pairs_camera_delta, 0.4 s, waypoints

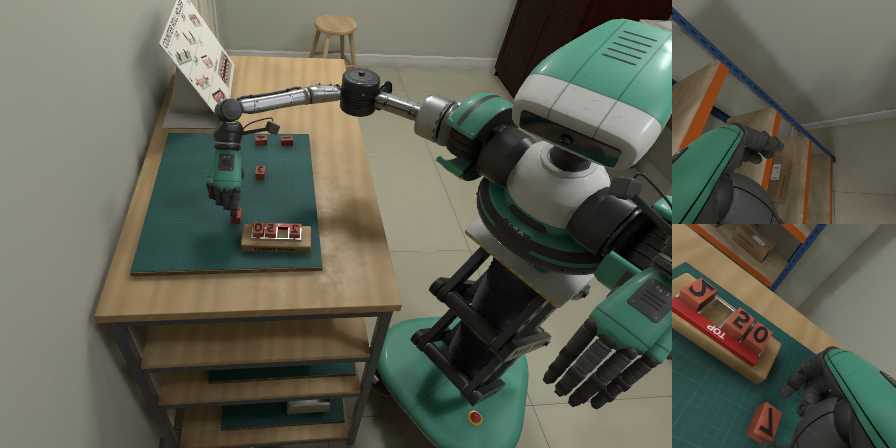R -241 -43 1085, -8 70 71, 3 71 -70, 29, tips 15 16 124, 16 77 125, 6 44 74, -10 40 66, -21 39 60. L 305 161 559, -8 70 71, 80 -38 47, 96, tips 15 12 123, 21 -106 124, 4 -106 125, -13 -107 122, -28 -104 102. Base. Camera 816, 8 -70 -71

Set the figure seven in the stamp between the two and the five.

R: position x=-1 y=+14 z=+15 rotation rx=-0.1 ry=+0.0 rz=+0.0 grip=-10 thumb thumb_x=+0 thumb_y=+7 thumb_z=+0 index index_x=-1 index_y=-8 index_z=+0 middle middle_x=+0 middle_y=+0 middle_z=+0 ring ring_x=+0 ring_y=+0 ring_z=+0 little little_x=+0 little_y=+0 little_z=+0 | L: position x=+0 y=+0 z=+0 | base forward=+0 left=+0 turn_left=+0.0
